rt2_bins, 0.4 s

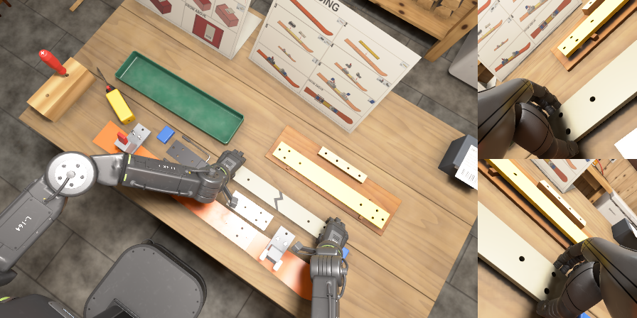R 635 -355 22, 2 0 -100, 100 0 2, 47, tips 12 11 105, 18 70 106, 4 70 106, -11 70 102, -23 66 92. L 633 -35 22, 1 0 -100, -100 0 -1, 47, tips 13 -11 105, 18 -70 106, 4 -71 105, -10 -70 102, -23 -66 92. Base. Camera 474 -145 972, 20 12 -97, 58 -81 2

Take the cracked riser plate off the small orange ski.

0 128 128 125 128 128 128 153 128 128 128 128 128 128 128 128 128 128 128 128 128 128 128 128 128 125 128 128 128 154 128 128 128 128 128 128 128 128 128 128 128 128 128 128 128 128 128 128
